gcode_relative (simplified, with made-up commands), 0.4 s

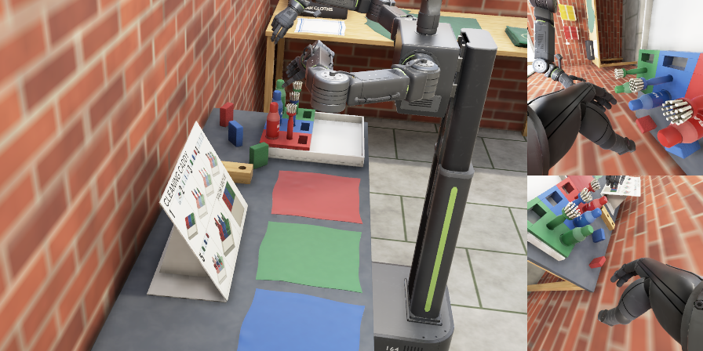R 545 -365 272, 40 -13 -91, 32 95 0, 50, tips 12 8 104, 20 71 106, 6 71 105, -8 34 55, -18 32 50. L 464 -6 244, 71 -10 -69, 19 98 5, 66, tips 13 0 104, 17 -79 105, 3 -79 105, -10 -79 102, -23 -80 90. Base. Camera 292 1920 996, 11 -86 -50, -99 -15 4

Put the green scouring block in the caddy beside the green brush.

T1 G91 G1 X0.0 Y0.0 Z0.0 A0.0 B0.0 C0.0 S50.4
T2 G91 G1 X17.8 Y46.6 Z1.0 A0.5 B4.2 C-6.5 S66.2
